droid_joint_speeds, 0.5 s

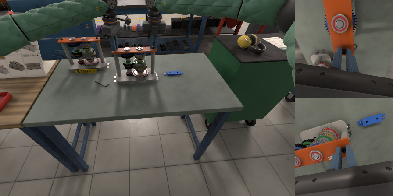R joints 102 31 -101 86 -80 85 56, 887 -114 213, 1 1 -100, -4 -100 -1, 12. L joints 91 30 -84 85 -90 96 -55, 885 95 214, 0 0 -100, -94 34 0, 12. Torso joints 636. Base. Head -6 45. Camera 149 -9 576, 69 -7 -72, -10 -100 0

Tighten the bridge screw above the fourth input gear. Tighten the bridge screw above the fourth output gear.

[0.09, -0.02, -0.14, 0.00, 0.08, -0.10, 2.06, 1.00, 0.00, 0.00, -0.01, 0.00, 0.00, -0.01, -2.08, 1.00, 0.002, 0.000, 0.000, 0.000, 0.00, 0.00]
